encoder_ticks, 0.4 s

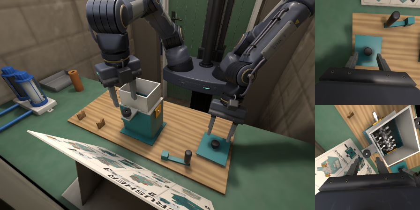R joints -13 56 3 40 -22 89 134, 636 -118 235, 0 0 -100, -89 46 0, 50. L joints 3 35 10 111 -63 28 53, 507 175 79, 34 -1 -94, -5 -100 0, 56. Torso joints 511. Camera 917 147 513, -68 -37 -63, -46 89 -2
1900,2685,2087,2502,1798,3065,3571,50,2081,2452,2160,3309,1329,2371,2653,56,511

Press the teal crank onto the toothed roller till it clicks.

1883,2707,2125,2424,1768,3132,3262,50,2081,2452,2160,3308,1329,2371,2653,56,511
